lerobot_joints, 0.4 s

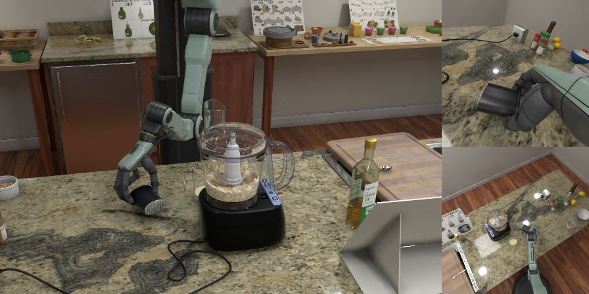R joints 41 20 106 -13 -90 47, 532 -416 55, 30 7 -95, 8 -100 -5, 67, tips 20 14 149, 31 99 150, 7 101 150, -13 49 71. Torso joints 669. Base. Camera 1835 -788 873, -80 40 -44, 44 90 1
{"j1.pos": 41.3, "j2.pos": 19.7, "j3.pos": 106.3, "j4.pos": -12.5, "j5.pos": -89.9, "j6.pos": 46.6, "grip.pos": 58, "thumb_x.pos": 19.6, "thumb_y.pos": 13.7, "thumb_z.pos": 148.7, "index_x.pos": 31.1, "index_y.pos": 98.8, "index_z.pos": 149.9, "middle_x.pos": 7.4, "middle_y.pos": 101.0, "middle_z.pos": 150.1, "ring_x.pos": -13.3, "ring_y.pos": 49.3, "ring_z.pos": 70.6, "t1.pos": 669.1, "forward.pos": 0.0, "left.pos": 0.0, "turn_left.pos": 0.0}

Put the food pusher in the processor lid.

{"j1.pos": 35.5, "j2.pos": 27.2, "j3.pos": 108.5, "j4.pos": -20.4, "j5.pos": -98.1, "j6.pos": 36.7, "grip.pos": 45, "thumb_x.pos": 21.8, "thumb_y.pos": 45.6, "thumb_z.pos": 143.6, "index_x.pos": 29.1, "index_y.pos": 82.3, "index_z.pos": 148.1, "middle_x.pos": 7.2, "middle_y.pos": 81.6, "middle_z.pos": 145.8, "ring_x.pos": -13.4, "ring_y.pos": 51.0, "ring_z.pos": 67.0, "t1.pos": 669.2, "forward.pos": 0.0, "left.pos": 0.0, "turn_left.pos": 0.0}
